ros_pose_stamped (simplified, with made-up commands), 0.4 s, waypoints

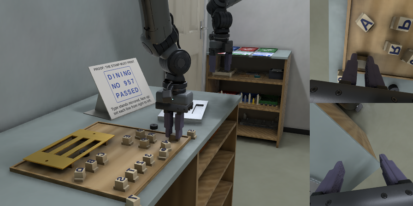R 249 -309 113, 0 0 -100, -59 -81 0, 74. L 220 303 29, 0 0 -100, 100 -2 0, 20. Base. Camera -116 1145 382, 41 -87 -28, -91 -42 -1
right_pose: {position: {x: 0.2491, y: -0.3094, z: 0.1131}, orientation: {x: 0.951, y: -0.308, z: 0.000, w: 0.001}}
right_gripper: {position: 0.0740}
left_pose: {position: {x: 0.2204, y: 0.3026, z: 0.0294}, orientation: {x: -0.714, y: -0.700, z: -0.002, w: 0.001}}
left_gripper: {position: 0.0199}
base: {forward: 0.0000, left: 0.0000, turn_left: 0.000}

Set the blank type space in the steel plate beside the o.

left_pose: {position: {x: 0.2220, y: 0.2954, z: 0.0647}, orientation: {x: -0.711, y: -0.703, z: 0.000, w: -0.004}}
left_gripper: {position: 0.0100}
base: {forward: -0.0001, left: 0.0001, turn_left: 0.000}
